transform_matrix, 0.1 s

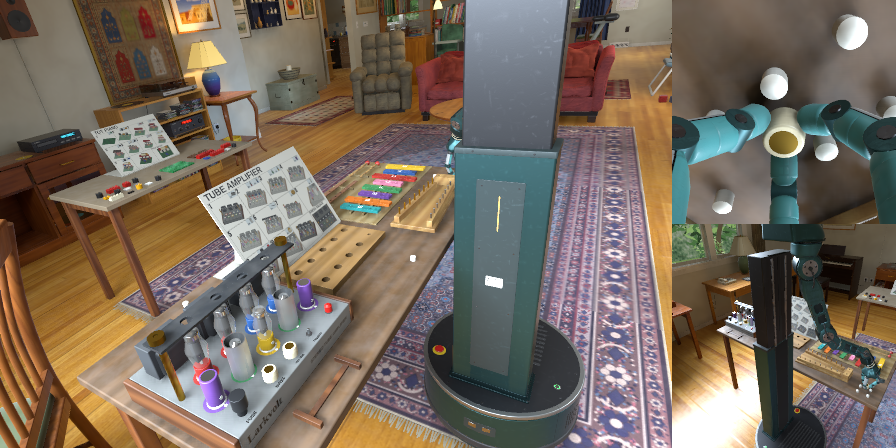R 369 265 18, 0 0 -100, -91 -42 0, 22, tips 0 -19 152, 16 9 152, -18 10 152. Base. Camera -1159 -187 627, 73 52 -45, 52 -84 -12
matrix: 0.424 -0.905 0.000 0.369 -0.905 -0.424 -0.003 0.265 0.003 0.002 -1.000 0.018; gripper: 0.022; thumb: 0.000 -0.019 0.152; index: 0.016 0.009 0.152; middle: -0.018 0.010 0.152
base: 0.000 0.000 0.000

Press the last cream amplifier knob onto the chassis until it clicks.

matrix: 0.423 -0.906 0.002 0.369 -0.906 -0.423 -0.003 0.265 0.004 -0.001 -1.000 0.025; gripper: 0.006; thumb: 0.000 0.004 0.139; index: -0.012 -0.007 0.133; middle: 0.011 -0.006 0.133
